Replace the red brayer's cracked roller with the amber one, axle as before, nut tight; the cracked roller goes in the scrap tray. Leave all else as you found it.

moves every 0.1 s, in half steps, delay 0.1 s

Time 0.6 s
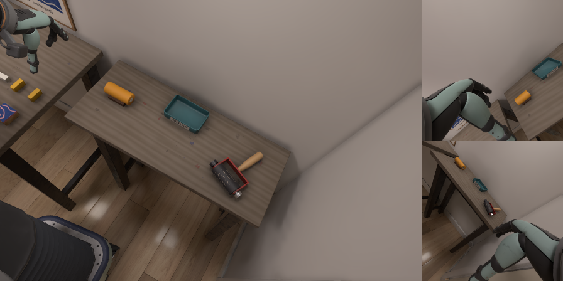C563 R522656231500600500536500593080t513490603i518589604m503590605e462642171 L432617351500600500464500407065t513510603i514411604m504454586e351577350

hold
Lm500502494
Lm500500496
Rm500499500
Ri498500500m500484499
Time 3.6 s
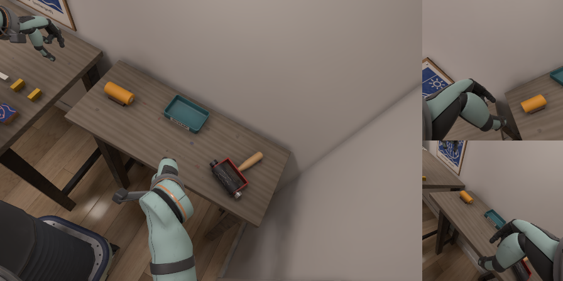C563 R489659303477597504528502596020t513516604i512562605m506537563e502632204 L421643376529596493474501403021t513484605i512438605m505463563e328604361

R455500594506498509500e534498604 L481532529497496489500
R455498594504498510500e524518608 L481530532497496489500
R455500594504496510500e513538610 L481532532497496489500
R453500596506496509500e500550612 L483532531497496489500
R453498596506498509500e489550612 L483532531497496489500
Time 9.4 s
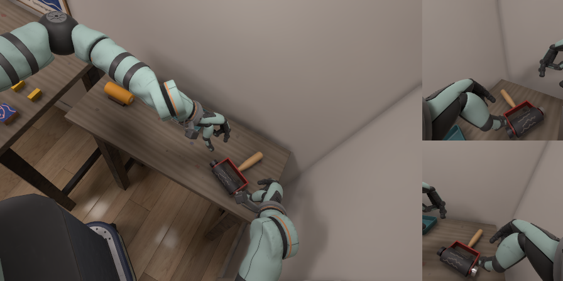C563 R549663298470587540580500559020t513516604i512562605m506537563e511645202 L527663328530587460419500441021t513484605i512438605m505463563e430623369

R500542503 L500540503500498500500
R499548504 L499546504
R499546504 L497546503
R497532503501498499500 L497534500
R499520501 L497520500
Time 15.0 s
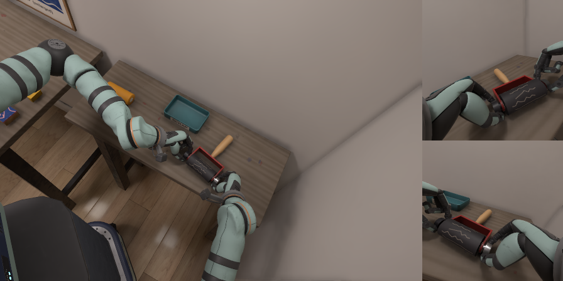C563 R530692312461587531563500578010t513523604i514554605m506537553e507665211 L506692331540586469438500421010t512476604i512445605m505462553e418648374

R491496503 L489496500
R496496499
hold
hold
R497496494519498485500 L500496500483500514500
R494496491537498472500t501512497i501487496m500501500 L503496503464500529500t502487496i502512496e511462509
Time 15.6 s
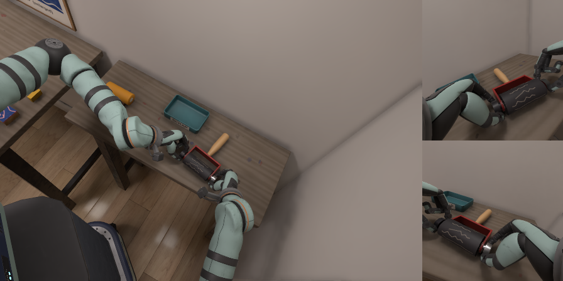C563 R529692313462587532561497579010t513523604i514554605m506537553e507665212 L504692331538586468439497420010t512476605i512445605m505462553e416649374

R494498491543500469500t500504499i500496499m500501500 L504496504459500532500t501496499i501504499
R494500491540500469500t499499500i501500500m500499500 L503496503461500529500t500501500i500499500
R496498496526500481500t500499500i501501500m500499500 L501496501476500518500t500501500i500499500
R497498497509500494500t500498500i501501500 L499494501493500504500t500502500i500498500
R500494500484502513500t500498500i500502500 L494492500514500486500t500502500i500498500
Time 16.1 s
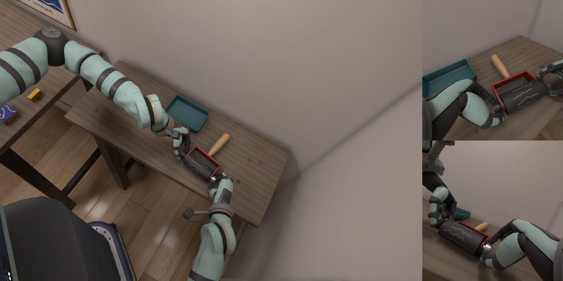C563 R529692312481579558556460573012t513521604i514556606m506537553e498677202 L505692331519579442445460427013t512478605i512442605m505462553e418641376

R503488500464502526500t500494500i500507500m500500502 L490488498534500469500t500506500i500495500m500500501
R507486502453502538500i500507499m500500505 L490488496549502458500t500507500i500493500m500501505
R507488504443502544500t500496500i500506499m500499506 L492492491557502453500
R506496509440500547500i499502500m499500505 L493500487560500450500i500498500m500500505
R504502510443500544500t500504500i499498500m499500505 L494506489560500453500t500495500i500504500m500500506e498566472
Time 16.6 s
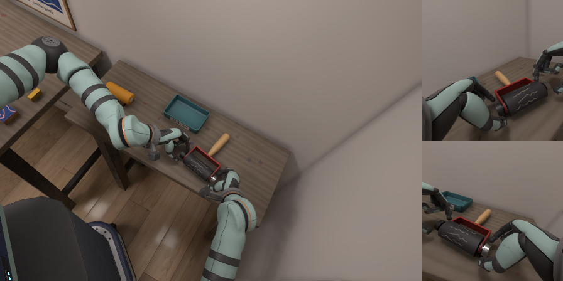C563 R530691312455586525562510578021t513516604i514563605m506536558e508664212 L504690332547585475439511422023t512485605i512435605m505463557e415648375

R500504508449502539500t500506500i499496500 L497508491556500460500t500493500i500505500e505554473
R499502504457502531500t500505500i500495500 L499506493547500468500i500505500e506544475
R497500500476500518500t500504500i500495500 L499504496529500481500t500494500i500506500
R497498497491500506500t500503500i500496500 Lt501500500i500506500
R499500496497500500500t500503500i500495500 L499500496503500497500i500506500
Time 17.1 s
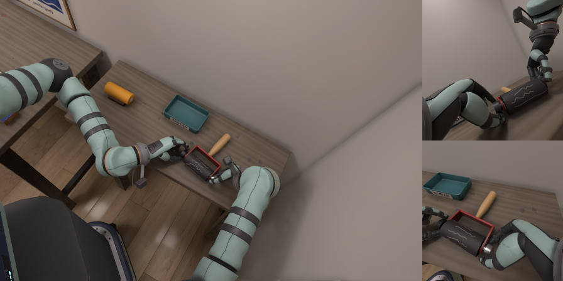C563 R529692313432573495553554566013t513521604i513558605m505536562e509647235 L504692332569572507448556435013t512478605i512441606m505463562e414661369

R499498496501500499500t500503500i500495500 L499498496500498500500t501496499i501504499
R497496494516500487500t499500500i500499500 L500496500484498513500t501489497i502510497m500500498
R494494494531500472500t500506498i501494498 L503494503467500526500t501484496i502513496m500500497e505468517
R493492490546500464500t501512496i502489496m500500498 L504490501454500536500t501485496i502513496
R492492489553500460500t501516495i502485495m500500497 L504490504447500543500t502484495i502514495m500500497e511440526
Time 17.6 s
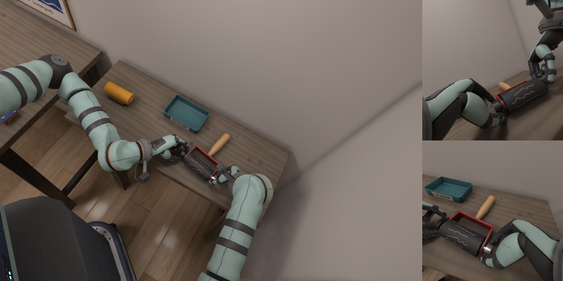C563 R529692313443582507559535573010t513523604i513555605m505536562e510652227 L505692332559580495443538427011t513477604i513445605m505463560e414659371

R492496489556500457500 L504492504444502546500t502484495e512434524
R493498490556500457500t501514496m500500497 L506492506444500546500t502483495i501514496m500500497e512438519
R493498490556500457500m500500497 L504494507444500546500
R493500490556500457500t501511497i502489497m500500498 L504496507444500543500t501487496i501511497
R494502491549500461500t500504499i500496499m500500501 L503498506451500539500t501496499i501504499m500500501
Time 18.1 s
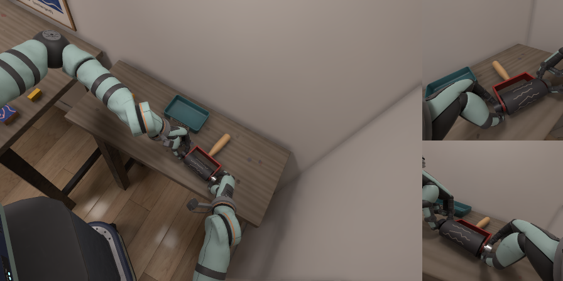C563 R529692312477583551560471575009t513524604i513555605m505536557e503672205 L505692332523583450440471425010t512477604i513445605m505463556e417643376

R496502493540500467500t500499500i500501500 L501500504460500533500t500501500i501500500
R497500497526500481500i500501500 L500500503474500519500t501502500i501499500
R499498499507500496500t499498500i500502500m500500501 L497500500494500503500t500502500i500498500
R501492499481500515500t500498500i500502500 L493494498520498483500t500502500i500498500
R504486499460500533500t500494500i500505500m500500501 L490486498541498465500t500506500i500494500m500500501
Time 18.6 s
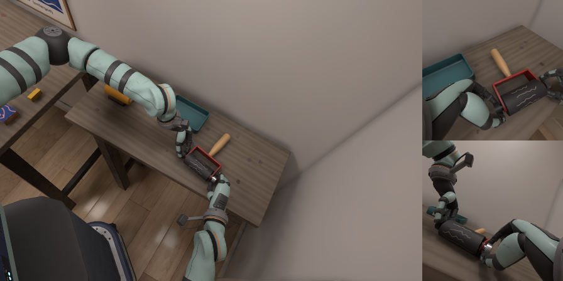C563 R529692312490573567553446566012t513522604i513558605m505536559e495680198 L505692333511573432447446434014t512479604i513443605m505463557e420640376

R506484503443500547500t500494500i500505500m500500502 L487484493557500450500m500500503
R507488507433500554500e567412574 L487488487567500443500m500500504
R507494510429500556500m500500502e555404597 L490498484572500442500i499498500
R506500511430500554500t500503501i500497500m500500502 L493506484570500443500t500495500i499502500m500500502
R504504510439500546500t500505501i500495500 L495508486564498451500t500494500i499504500
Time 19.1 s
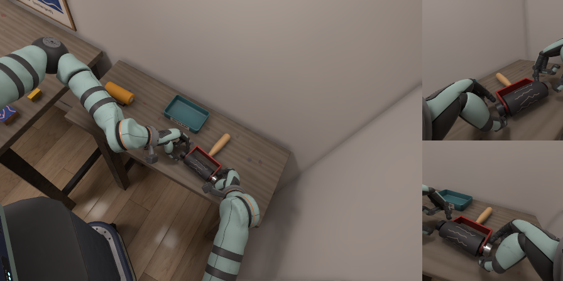C563 R529691312451585520562518577020t513516604i513563605m505536561e509662214 L504691332550584480438519423022t512485604i513437605m505463561e415648375

R500504506450500537500 L496508487554498461500
R497502500471500522500t500505500i500495500 L496506493533498476500t500495500i500505500
R497500497489500508500t500505500i500495500 L497504497513500490500t500496500i500505500
Rt499505500i500495500 L500500497504500496500t500496500i500505500
R499498496500500497500t499500500i500499500 L500498497500500500500i501503499
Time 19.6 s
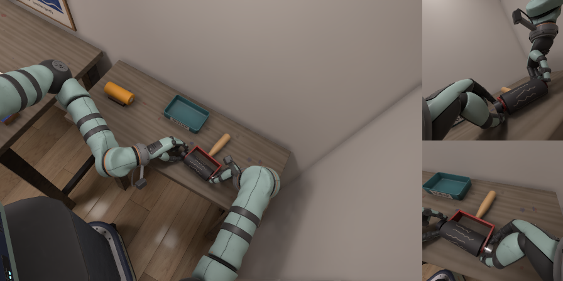C563 R529692313431572495553554566011t513523605i513557606m505536562e509647236 L504692332570572507448556436013t513478605i512442605m505463562e414662369

R499496496513500487500t500505498i501494498m500500499 L501496501486500511500t501491497i502509497m500500499e507482507
R496496493529500475500t501512496i502488496m500500498 L503494503469500525500t502485495i503515495m500500497
R494494489541500468500t501517495i502485495m500500497 L504492501459500535500t502485495i502515496
R493494490546500464500t501516495m500500497 L503492503454500539500t502484495m500500497e510450521
R494496491543500467500i502485495m500500497 L503494503454500536500m500500497e511446520
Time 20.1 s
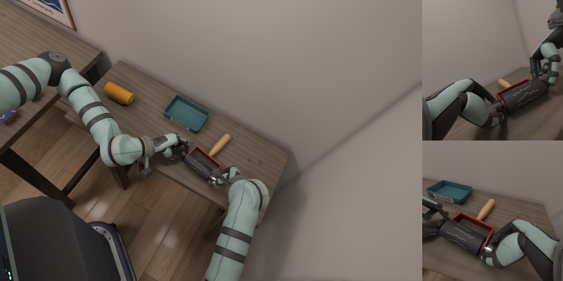C563 R529692313447584513561527575009t514524604i513555605m505536560e510655223 L505692332554583488440528425010t513476604i514444605m505463559e414657371

R496498493536500474500m500500497 L503496506463500531500
R496498496521500485500 L501496504480500517500m500500497
Rm500500497
L497496500499500501500
Lm500500498
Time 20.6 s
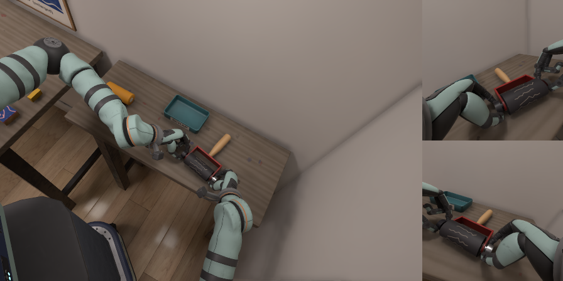C563 R529692312461587531563500578008t514524604i513555605m505536556e508664211 L505692332539587469438500422010t513476604i513444605m506463555e416648375

Rm500501498 L499498499
R499498499503500497500 L499498499499500501500
R497498494516500487500 L500496500484500513500
R496498493531500475500 L503496503470500524500
R494498491541500465500 L504496504460500533500
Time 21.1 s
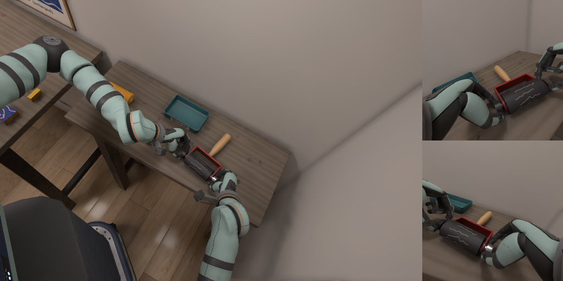C563 R529692312467586538563490577009t514524604i513555605m505537553e506667209 L505692332533586461438489422010t513476604i513444605m506463554e416647375

R493500490547500462500t500511497i501488497 L504498504454500539500t501489497i501510497m500499499
R494500491546500464500t500504499i500496499 L504498504456500535500t500496499i500504499m500500499
R496500493537500469500t500499500i500501500 L501498504463500528500t500501500i500499500m500501500
R497500497521500482500t500498500 L499498501477500517500t500501500i500499500m500501501
R499498499507500496500t500498500i501501500 L497496500496500504500t500502500i500498500m500500501
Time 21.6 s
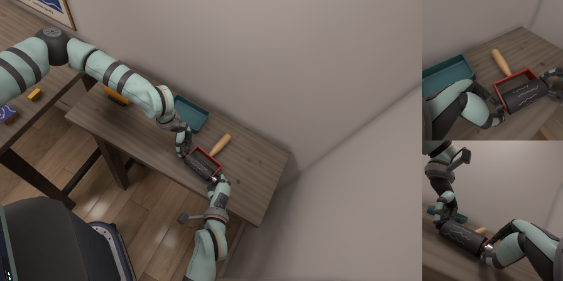C563 R529692312491573568552445565011t514523604i513557605m505537553e495680199 L505692333510572431448445435012t512478604i513443605m506463553e419641376

R501492499484500515500t500498500i501502500 L496490499520500483500t500502500i500498500
R504486499460500533500t499494500i500506500m500500501 L493486496542498462500t500506500i500494500m500500501
R506484503443500547500t499494500m500499505 L489486491557500450500t500506500i500494500m500500504
R508486506433500554500m500500505 L489488489566500442500i500496500m500501506
R510494510429500556500m500500505 L493496484570500440500m500501506
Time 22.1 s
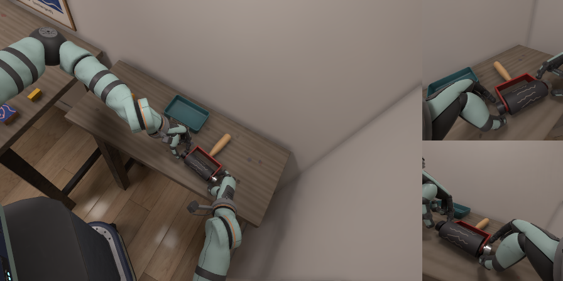C563 R529691312469585543562483577019t513518604i513562605m505537556e502672204 L504690333532585458438485423020t512483604i513437605m506463556e416642377

R508500511430502554500t500504500i500497500m500500505 L495504483570500443500t501496500i500502500m500500505
R504504507439500546500t500505500i500495500 L497510486564500451500t501494500i500504500e500574466
R501504504450500537500 L497510489554498461500t500495500e505554470
R499502501471500522500t500504500i500495500 L497506494533498476500t500496500i500504500
R497500497489500508500t500503500i500495500 L497502497513500490500t500496500i500504500
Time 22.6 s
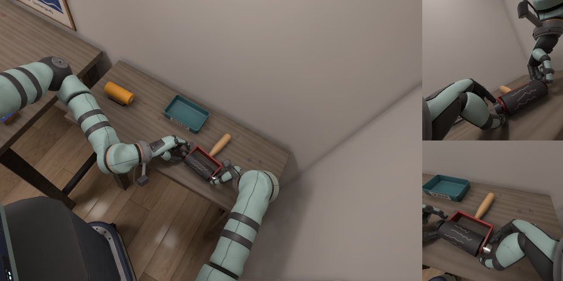C563 R530692313433574498554551566014t513521604i513559605m505536562e510648232 L505692331568573504447553434015t513479604i513440605m506464562e414660370

Rt500503500i500495500 L499498496504500496500t500501500
R499498496500500497500t500499500i500499500 L500498497500500500500i500504500
R497496494514500486500t500505499i501494498 L501496501483500514500t500496499i500503499
R496494493533500474500t500511497i501488496m500500498 L503494503466500528500t501489498i501508498m500500498
R493494490546500464500t501516495i502485495m500500497e504570407 L503492500456500538500t501483496i502513496m500500497e512454521
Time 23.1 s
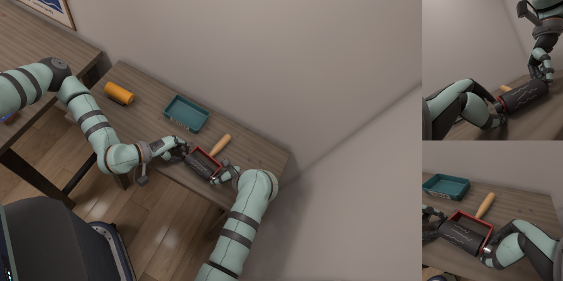C563 R530692313437578501557545569011t513522604i513555605m505536562e510648232 L505692332565576500444547431012t513478604i513444605m506464562e414660369

R492494489551500458500t501516495 L503492503448500545500i502513496e515440524
R492496489556500457500m500500497 L506492506444500546500t502485496i502514496m500500497e514438523
R493496490557500456500i502485495 L506492506444500546500m500500497
R492498491554500455500m500500497 L504494507444500546500
R492500491554500455500t501511497i502489497 L504496507446500545500t501488497i501511497
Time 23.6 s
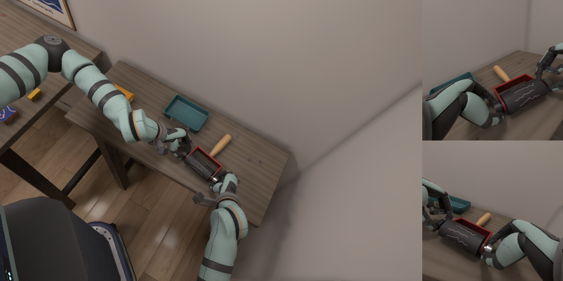C563 R529692312471586543563484576009t513524604i513554605m505537558e506668208 L506692332530586458438485423009t513476604i514445605m506463557e416646375

R493502493549500461500t500504499i501496499m500500501 L503500506451500539500t500496499i500504499m500500501
R496502493540500469500t500499500i500501500 L503500503460500533500t500501500i500499500
R496502496526500481500t500499500i500501500 L500500500476500521500t500501500i500499500
R499500499507500496500t500498500i500502500 L497498500493500504500t500502500i500498500
R501492499481500515500t500498500i500502500 L493492498519500482500t500502500i500498500
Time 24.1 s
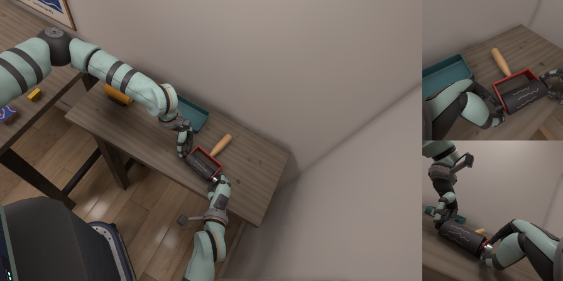C563 R529692311492572569552444564011t514522604i513557605m505537558e495680198 L506692332508571430448443436012t512478605i513443605m506464558e420640375

R504484499459500535500t500494500i500505500m500500501 L489486497542498462500t500507500i500494500m500500501
R506484503443500547500t499494500i500505500m500500502 L487484493559498448500i500494500m500500503
R508488506433500554500m500500503 L487488487569500442500t501505500m500500503
R508494509427500557500i500502500m500500503 L490498484572500439500m500500503
R506500511429500556500t500503501i500497500 L493506484572500442500t500495500i499502500
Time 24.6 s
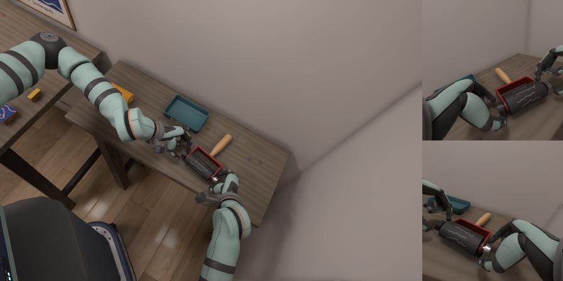C563 R530691311460586531564501577020t513516604i513562605m505537561e507666208 L505690332542586469437503423022t512484605i513436605m506464561e415645376

R503504511439500549500t500505501i500495500 L496510487566498450500t500493500i499504500e499578465
R501506507451500539500 L496512490553498460500t500494500e503556469
R499502501471500522500t500505500i500495500 L496508493533498476500t500495500i500504500
Rt500505500i500495500 Lt500496500i500504500
Rt500505500i500495500 Lt500496500i500504500
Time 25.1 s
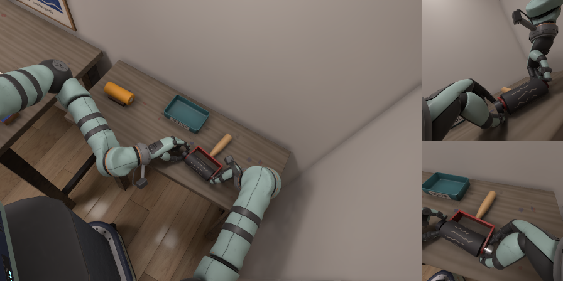C563 R530692313431572495553555565012t513521605i513557605m505536562e509646236 L505692332570571507448557436013t513478605i512441605m506464562e414662369

Rt500501500i500499500 Lt500501500i500504500
R499500496500500500500t500506498i501493498 Lt500495498i501505499
Rt501512496i502487496m500500498 Lt501489496i502510497m500500498
R497496497509500492500t501517494i502484494m500500497 L500496500490500507500t502483495i503515496m500500497
R494494494524500479500i502485495 L501494501474500519500i502514496
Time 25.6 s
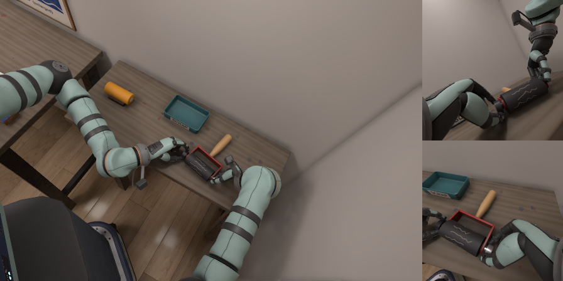C563 R530692313432573496554554565010t513523604i513554605m506537561e509646236 L505692332570572506448556436010t513475604i513443605m506464561e414662369

R493492490539500468500i502485495m500500497 L504492501460500533500m500500497e508460520
R493492487549500461500 L504490501451500542500i501514496m500500497e514444523
R492494489554500458500i503484495m500500497 L506492503447500546500e514440523
R492496491556500457500 L506492506444500546500m500500497e514440520
R492498491556498457500e454584433 L504494507444500546500e514444517
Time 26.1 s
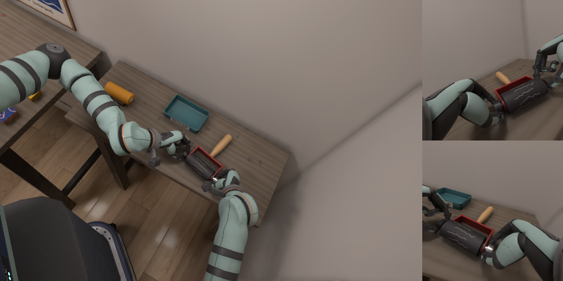C563 R529692312460587529564503577009t513524604i513555605m506537557e510660213 L506692332541587472437505422009t512475604i513444605m506464556e415651373

R492500491554498455500t500515496m500500498 L504496507444500546500
R492502491551500458500t500508498i501491498m500500499 L504498507447500543500t501492498i501507498
R493502493546500464500t499500500i499500500m500500501 L503500506454500536500t500499500i501500500m500500501
R496502496531500475500t500499500i500501500 L500500503469500525500t500501500i500499500
R497502497516500487500t500498500i500501500m500500501 L500500500484500513500t500501500i500498500
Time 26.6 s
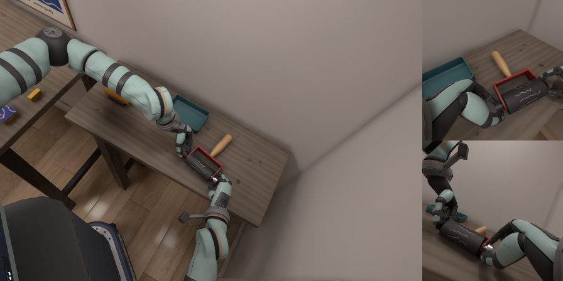C563 R529692311491574567554447566010t514523604i513556606m506537556e497679199 L506692332511574433447447434011t512476604i513442605m506464555e419641376

R499496499494500506500t500498500i501502500 L497496500506500494500t500502500
R504488499467502524500t500497500i500502500 L493488498530500474500t501503500i500497500
R506484500447502537500t500494500i500506500m500500502 L490486496550500457500t501508500i500494500m500500503
R507484504436502549500t499494500m500500504 L489486489563500444500m500500505
R508492509430502554500m500500505 L490494484567500440500i500497500m500500505
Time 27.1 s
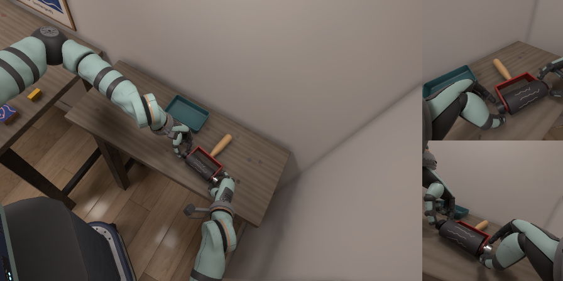C563 R530691311477585547561475575017t513519604i513561606m506537557e501675202 L505691333527584452438476425018t513482605i513438605m506464557e417641377

R510498510430502557500 L493502484570500440500
R508502509437502556500t500505500i500494499m500500503 L496506487567500446500t500494500i500504500m499500503
R504504507447502549500i499494499 L497510489560500456500
R500504503463502533500 L497510491544498468500i500504500e503544475
R497502497481500515500t500504500i500496500 L497506494521498482500t500495500i500504500
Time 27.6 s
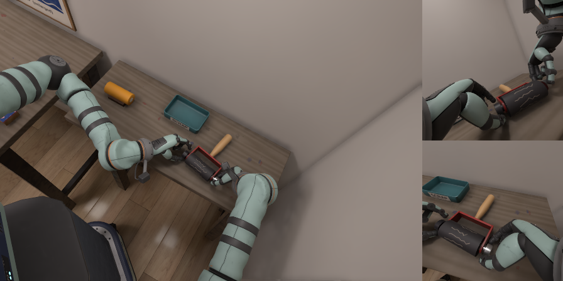C563 R530692313435576500556549567014t513520604i513559605m506536562e510650229 L506692331566575501444550434016t513480605i513439605m505464562e413660370

Rt500503500i500496500 Lt500496500
R499498496499500501500t500503500 L500498497503500500500t500501500i500504500
R499496496507500493500t500504500i500502500 L500496500493500507500i500504500
R496494496524500479500t500503499i501496499m500500499 L501496501476500521500t500497499i500502500
R493494490539502468500t500509498i501490498m500500498 L503494503461500532500t501489497i501507498m500500498e508462517
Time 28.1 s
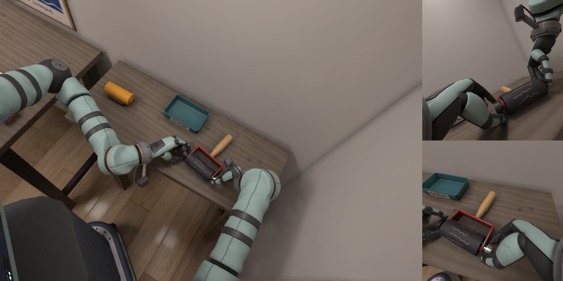C563 R530692312435576499556549567011t513523605i513557605m506536563e509647234 L506692332567574502445551434013t513479605i513443605m505464563e414662369

R492494489547500460500t501514495i502484495m500500497 L504490501451500542500t502483495i502513496m501500497
R492494489554500455500i502484495 L504492504447500546500t502483495i502514496
R493496490556500454500t501515496i503484495m500500497 L504492507446500547500m500500497e518438521
R493498490556500454500 L504494507444500546500t502485496m500500497e520438517
R493500490556500454500m500500497 L506496506443500547500e520450509
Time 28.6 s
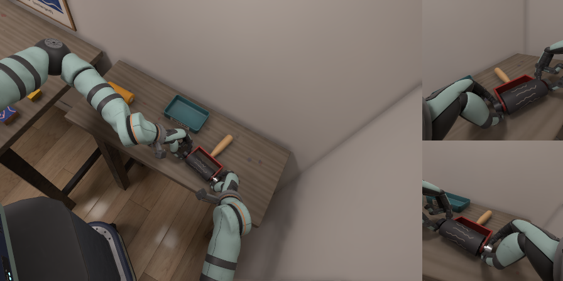C563 R530692312468587538564490576008t513525604i513555605m506536559e508665209 L506692332534586463436492423009t513475604i513444605m505464559e416649374

R492500491551500458500t500507498i500492498m500500499e438570457 L504498507448500545500t501493498i501507498m500500499
R493502493546500464500t500500499i499500500m500500502e449554471 L503500506456500538500t500500499i500501500m500500502
R494502494533500474500t500499500i500501500m500500502e468530481 L500500503469500525500t500501500i500499500
R497500497517500486500t500498500i500502500 L500498500484500513500t500501500i500498500
R499496499493500504500t499498500i500502500 L496494499506500494500t500502500i500498500
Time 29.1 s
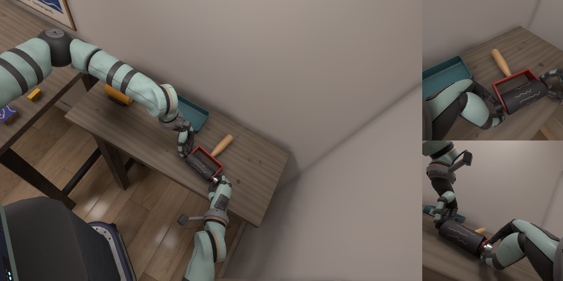C563 R530692311493572569553444563011t514523604i513557605m506536559e495681198 L507692333508572431447444436011t512477604i513442605m505464559e421641375

R501488499467502524500t500497500i500502500 L492488497531500472500t500502500i500498500
R504482501449502539500t500494500i500505500m500500501 L487486496550498454500t501507500i500495500m500500501
R508486506434500550500t500494500m500500502 L486486491562500443500i500495500m500500502
R508492509429500556500m500500503 L489494486569500439500t500506500i499497500m500500502
R508498511428500558500t499498500 L492504483573500437500
